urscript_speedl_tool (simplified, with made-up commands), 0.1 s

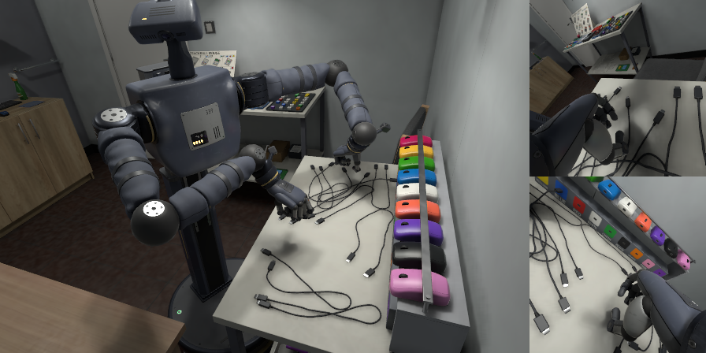R 37 590 740, 0 100 0, 93 0 -36, 12, tips 17 27 106, 18 66 108, 6 43 74, -10 40 66, -21 39 59. L 269 616 1043, 13 99 7, 43 0 -90, 11, tips 17 -28 106, 17 -66 108, 6 -43 74, -10 -40 66, -21 -39 60. Base. Camera 672, -4 51 86, 100 8 0

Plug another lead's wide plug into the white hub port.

right: speedl(in_tool([0.000, 0.000, 0.000, 0.00, 0.00, 0.00]), a=5)
right: rq_move(223)
right: set_thumb([0.000, 0.000, 0.000])
right: set_index([0.000, 0.000, 0.000])
right: set_middle([0.000, 0.000, 0.000])
right: set_ring([0.000, 0.000, 0.000])
right: set_little([0.000, 0.000, 0.000])
left: speedl(in_tool([-0.060, -0.162, -0.001, 0.27, 0.05, -1.43]), a=5)
left: rq_move(226)
left: set_thumb([0.000, 0.000, 0.000])
left: set_index([0.000, 0.000, 0.000])
left: set_middle([0.000, 0.000, 0.000])
left: set_ring([0.000, 0.000, 0.000])
left: set_little([0.000, 0.000, 0.000])
set_base([0.000, 0.000, 0.00])
